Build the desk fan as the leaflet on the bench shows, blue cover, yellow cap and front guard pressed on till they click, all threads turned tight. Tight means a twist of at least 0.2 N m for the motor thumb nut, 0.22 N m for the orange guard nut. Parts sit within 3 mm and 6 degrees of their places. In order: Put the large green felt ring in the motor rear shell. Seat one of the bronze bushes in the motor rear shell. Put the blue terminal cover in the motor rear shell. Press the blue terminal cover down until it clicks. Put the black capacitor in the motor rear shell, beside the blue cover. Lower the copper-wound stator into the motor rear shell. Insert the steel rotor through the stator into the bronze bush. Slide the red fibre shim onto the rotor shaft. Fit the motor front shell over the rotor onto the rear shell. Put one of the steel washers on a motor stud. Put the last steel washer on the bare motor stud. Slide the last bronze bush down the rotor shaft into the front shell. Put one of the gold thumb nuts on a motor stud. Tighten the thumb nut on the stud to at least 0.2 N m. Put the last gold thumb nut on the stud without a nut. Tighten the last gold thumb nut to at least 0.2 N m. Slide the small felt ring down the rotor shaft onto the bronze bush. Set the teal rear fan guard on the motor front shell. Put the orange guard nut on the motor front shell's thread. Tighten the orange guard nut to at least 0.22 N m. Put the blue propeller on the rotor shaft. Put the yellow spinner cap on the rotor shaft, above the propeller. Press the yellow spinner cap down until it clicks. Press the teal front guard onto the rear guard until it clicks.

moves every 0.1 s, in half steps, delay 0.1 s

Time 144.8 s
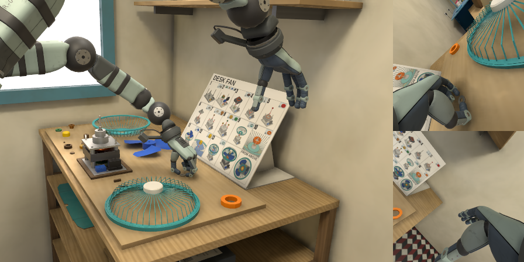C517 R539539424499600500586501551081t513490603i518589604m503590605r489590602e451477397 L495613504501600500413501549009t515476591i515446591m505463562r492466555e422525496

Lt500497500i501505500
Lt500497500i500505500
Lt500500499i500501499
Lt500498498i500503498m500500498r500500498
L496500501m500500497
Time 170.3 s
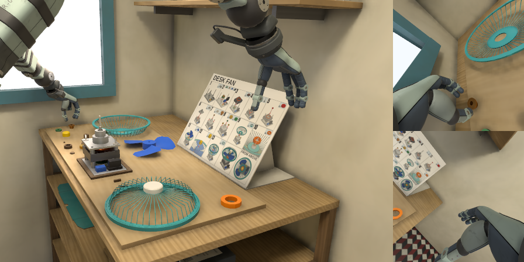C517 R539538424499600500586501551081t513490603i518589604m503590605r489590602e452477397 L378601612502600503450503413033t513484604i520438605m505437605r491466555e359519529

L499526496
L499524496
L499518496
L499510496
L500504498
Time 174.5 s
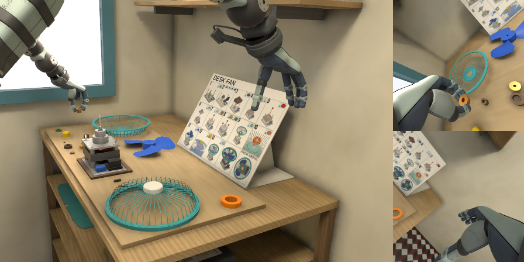C517 R539538424499600500586501551081t513490603i518589604m503590605r489590602e452477397 L398582577503600503434505425016t513476604i520446605m505448605r491464546e370484512

L552464404498516500500
L552464404498516500500
L552464404500516500500
L554462403500516500500
L552462404500514500500
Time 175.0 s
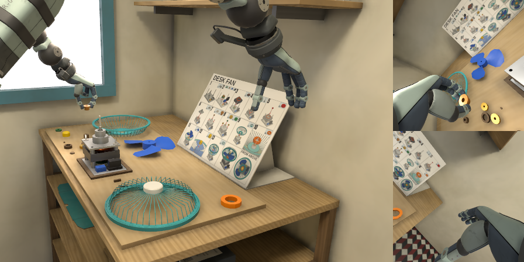C517 R539538424499600500586501551081t513490603i518589604m503590605r489590602e452477397 L412573552503600503424504435016t513476604i520446605m505448605r491464546e377472496

L552464404500514498500
L552468404500516498500
L551474406500516500500
L540492425500512500500
L525518452498508500500
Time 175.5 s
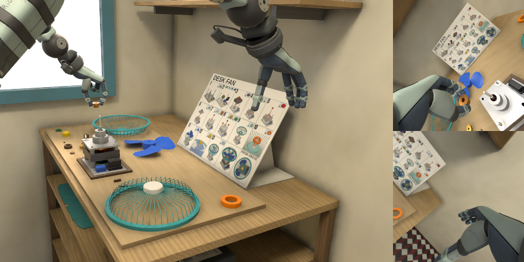C517 R539538424499600500586501551081t513490603i518589604m503590605r489590602e452477397 L426564527504600503416505446016t513476604i520446605m505448605r491464546e382464476

L512528477
L503518495500502498500
L498504500
hold
L495496497500500500500
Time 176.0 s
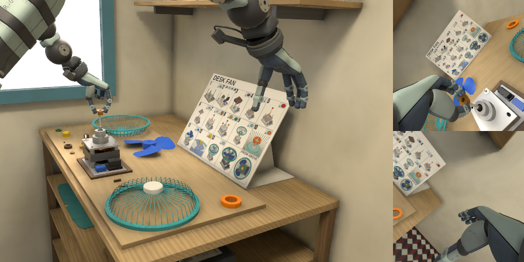C517 R539539424499600500586501551081t513490603i518589604m503590605r489590602e452477397 L430568521504600502414505450016t513476604i520446605m505448605r491464546e386465475

L498498498
L496500503498500500500
L496504503
L496506501
L498506498
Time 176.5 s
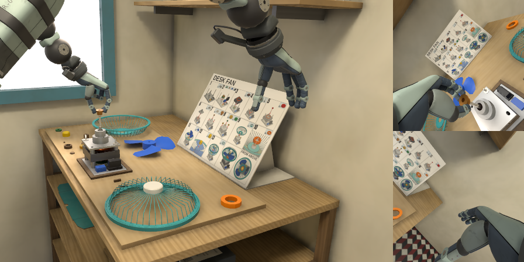C517 R539539424499600500586501551081t513490603i518589604m503590605r489590602e452477397 L430569521504600501414504450016t513476604i520446605m505448605r491464546e385465476

L500504498
L500502498
L498502498
hold
Lt502492498
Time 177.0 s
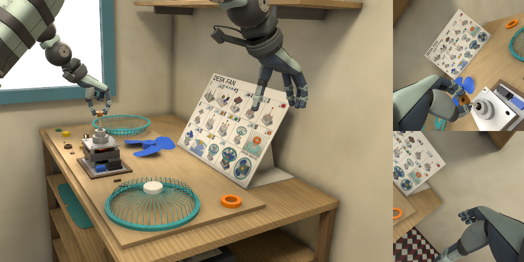C517 R539539424499600500586501551081t513490603i518589604m503590605r489590602e452477397 L430570521504600501414504450016t513476604i520446605m505448605r491464546e386466477

hold
hold
L498508498
L498520498498500498500
L498526498
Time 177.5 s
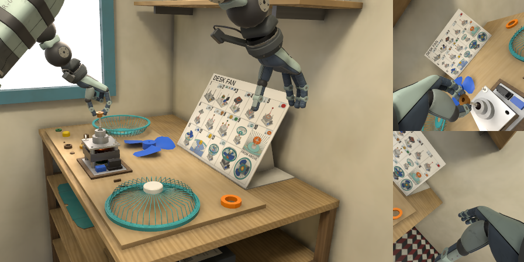C517 R539538424499600500586501551081t513490603i518589604m503590605r489590602e452477397 L430571521504600501414504450016t514476604i520446605m505448605r491464546e386466477

L498526500498500500500
L500518502497500507500
L504510501494500511500
L504504499
L502504500
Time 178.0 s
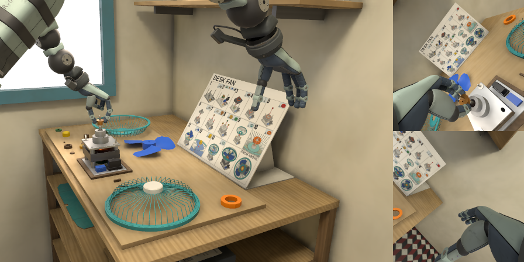C517 R539538424499600500586501551081t513490603i518589604m503590605r489590602e452477397 L430577522500600498414499450016t514476604i520446605m505448605r491464546e390469481

L500504500
L498504500
L496502499t500492498i499505499m500502499
L495500497
L493498495
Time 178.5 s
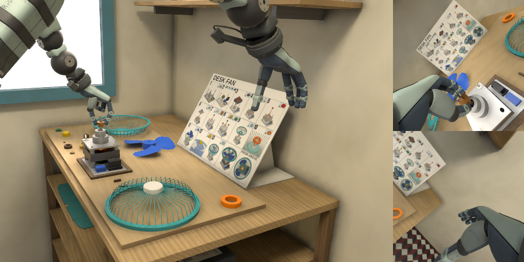C517 R539538424499600500586501551081t513490603i518589604m503590605r489590602e452477397 L430578522499600497414498450016t514476604i520446605m505448605r491464546e391470482

L493498495502500498500
L493500495503500495500
L493500495503500493500
L498500498503500493500
L500502500503500495500
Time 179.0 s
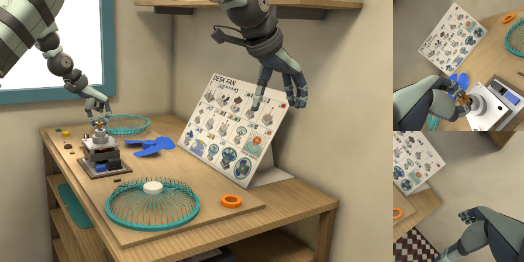C517 R539539424499600500586501551081t513490603i518589604m503590605r489590602e452477397 L429578521502600499414501450016t514476604i520446605m505448605r491464546e389470483

hold
hold
hold
L500498498
L500500498
L500504500497500505500
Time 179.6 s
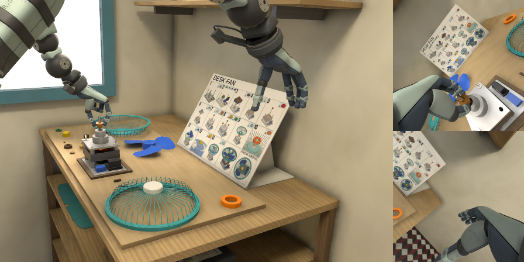C517 R539539424499600500586501551081t513490603i518589604m503590605r489590602e452477397 L429578521504600500414504450016t514476604i520446605m505448605r491464546e389470484

L498506500494500509500
L498506498496500509500
L497504496t499493498
L497504496
L498504498
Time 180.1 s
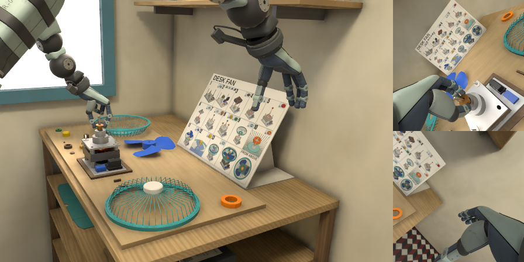C517 R539539424499600500586501551081t513490603i518589604m503590605r489590602e452477397 L429580521499600497414498450016t513476604i520446605m505448605r491464546e391471483

hold
L500500502
L502500502500500498500
L502500500502500498500
L500500500503500495500
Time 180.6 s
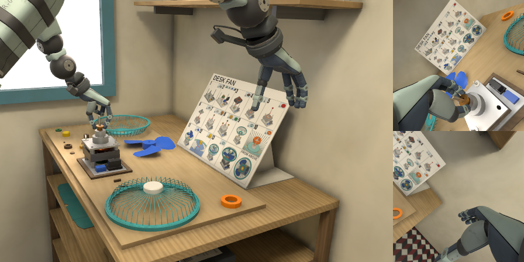C517 R539538424499600500586501551081t513490603i518589604m503590605r489590602e452477397 L430581521499600497414498450016t512476604i520447605m505448605r491464546e392471484

L500500500503500493500t502492498
L498500498503500493500
L495500497503500495500
L495500497
hold
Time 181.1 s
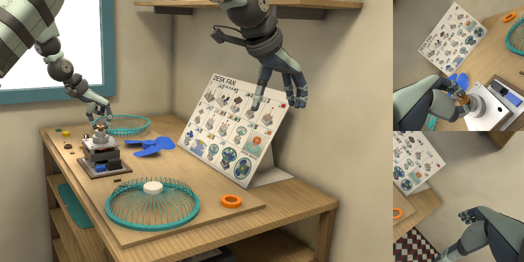C517 R539538424499600500586501551081t513490603i518589604m503590605r489590602e452477397 L430581522504600500414503450016t513476604i520446605m505448605r491464546e391472486

hold
Lt500496499i499503499m500502499
Lt500501500i500501500m500501500
Li500499500m500499500
L498500498t500501500
Lt500501500i500499500m500499500
Li500499500m500499500
Lt500503500i500497500m500497500
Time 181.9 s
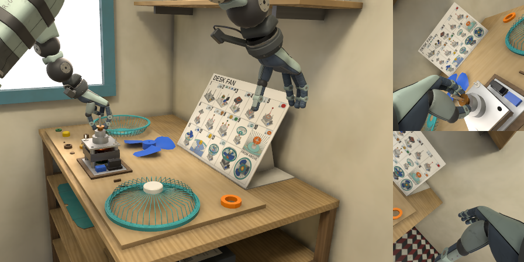C517 R539538424499600500586501551081t513490603i518589604m503590605r489590602e452477397 L430581521504600500414503450020t513478604i520444606m505446605r491464546e391472486

Lt500502500
Li500497500m500496500r500501503
Li500499500r500502505
Lr500502507
Lt500501501
